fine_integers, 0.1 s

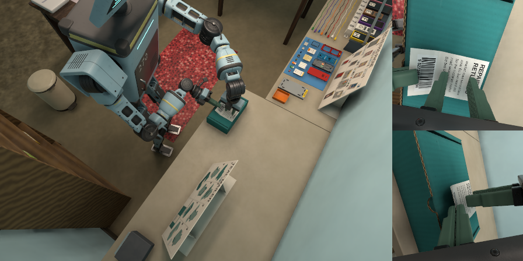R 452 -14 84, 90 -7 -42, 41 -13 90, 0. L 520 -29 90, 0 1 -100, 95 -30 0, 30. Base. Camera 545 -616 1120, -15 38 -92, 95 31 -3
45178,-1378,8371,16538,13820,9858,17,51992,-2924,9027,-25288,-18536,-37,2977,0,0,0

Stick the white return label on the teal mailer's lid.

45152,-1342,8384,16535,13819,9862,0,52015,-3076,8081,-25326,-18557,-72,2977,24,7,-2
